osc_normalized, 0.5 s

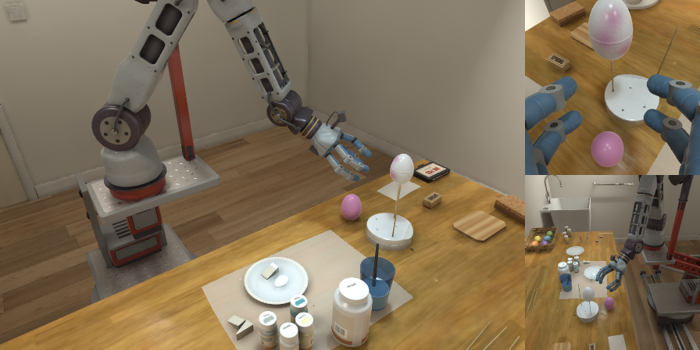R 676 498 948, 64 52 -57, 63 -77 0, 62, tips 19 -39 146, 18 39 146, -18 39 146, -18 -39 147. Base. Camera 1319 -180 1460, -74 43 -51, 53 85 -5

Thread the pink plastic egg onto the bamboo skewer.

[-0.270, -0.253, -0.400, 0.025, -0.016, 0.287, -0.11, 0.000, -0.023, 0.000, 0.000, 0.021, 0.000, 0.000, 0.020, 0.000, 0.000, -0.022, -0.004, 0.000, 0.000, 0.000]
